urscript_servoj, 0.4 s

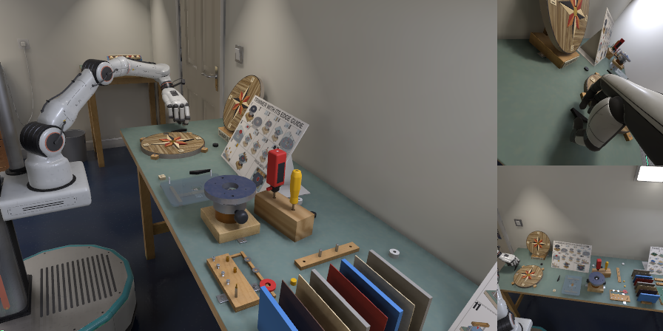R joints -37 49 55 -78 119 78, 673 269 848, 2 -9 -100, 18 -98 9, 12, tips 24 43 155, 25 90 157, 9 62 105, -14 57 94, -30 55 85. Torso joints 360. Base. Camera 141 -1448 1434, 44 80 -41, 89 -46 4
servoj([-0.6379, 0.8498, 0.9536, -1.3586, 2.0826, 1.3643])
rq_move(233)
set_thumb([0.024, 0.043, 0.155])
set_index([0.025, 0.090, 0.157])
set_middle([0.009, 0.062, 0.105])
set_ring([-0.014, 0.057, 0.094])
set_little([-0.030, 0.055, 0.085])
set_torso([0.360])
set_base([0.000, 0.000, 0.0000])

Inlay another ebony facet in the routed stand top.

servoj([-0.6356, 0.8557, 0.9465, -1.3503, 2.0800, 1.3613])
set_thumb([0.024, 0.042, 0.155])
set_little([-0.030, 0.056, 0.085])
